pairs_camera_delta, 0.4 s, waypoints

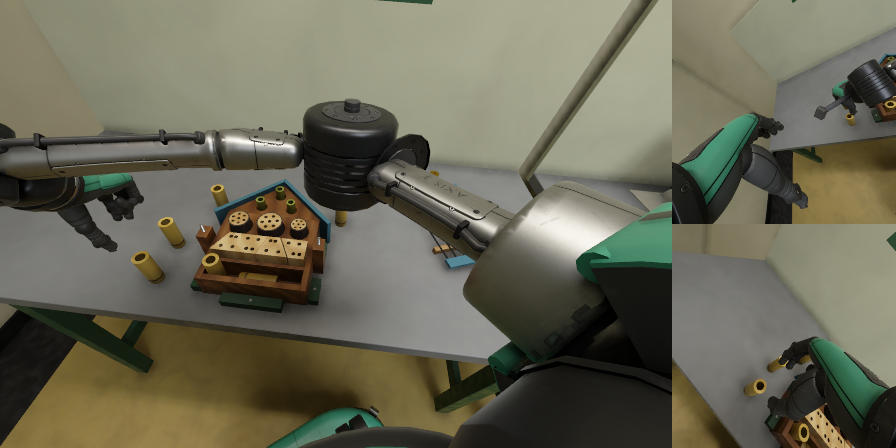R -359 7 439, -5 68 73, -24 -72 65, 52, tips 15 13 124, 24 80 125, 7 80 125, -10 40 66, -22 40 59. L -469 -8 125, -4 67 74, 31 71 -62, 96, tips 15 12 123, 21 -106 124, 4 -106 125, -13 -107 122, -28 -104 102. Base. Head -28 43. Camera 505, 4 -67 -74

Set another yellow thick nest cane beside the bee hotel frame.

R: position x=-2 y=+7 z=+7 rotation rx=+0.5 ry=+0.0 rz=+0.1 grip=-5 thumb thumb_x=+0 thumb_y=+3 thumb_z=+0 index index_x=+0 index_y=-1 index_z=+0 middle middle_x=+0 middle_y=-1 middle_z=+0 ring ring_x=+0 ring_y=+0 ring_z=-1 little little_x=+0 little_y=+0 little_z=-1 | L: position x=+0 y=+0 z=+0 | base forward=+0 left=+1 turn_left=+0.0
